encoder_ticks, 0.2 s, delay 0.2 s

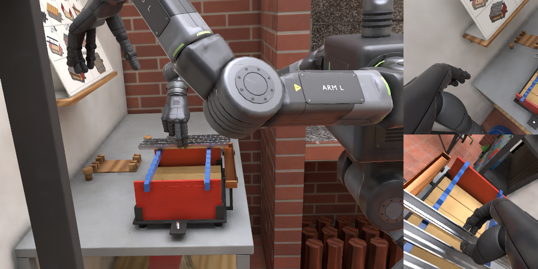R joints 56 39 -39 93 88 -94 -48, 467 -184 984, 1 -6 -100, 1 100 -6, 16, tips 15 30 124, 23 61 126, 7 61 126, -10 43 56, -22 41 51. L joints 94 25 -39 69 72 -103 16, 561 157 1268, -11 -16 -98, -90 43 3, 96, tips 15 12 123, 21 -106 124, 4 -106 125, -13 -107 122, -28 -104 102. Torso joints 324. Base. Camera 351 899 1364, 5 -95 -31, -100 -4 -5
2683,2491,1608,3103,3050,980,1500,16,15,30,124,23,61,126,7,61,126,-10,43,56,-22,41,51,3120,2333,1607,2838,2862,880,2230,96,15,12,123,21,-106,124,4,-106,125,-13,-107,122,-28,-104,102,324,0,0,2048

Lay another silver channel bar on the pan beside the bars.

2676,2492,1606,3104,3045,987,1495,1,18,59,112,21,45,120,6,46,118,-10,43,55,-22,41,51,3120,2333,1607,2838,2862,880,2230,96,15,12,123,21,-106,124,4,-106,125,-13,-107,122,-28,-104,102,324,0,0,2048
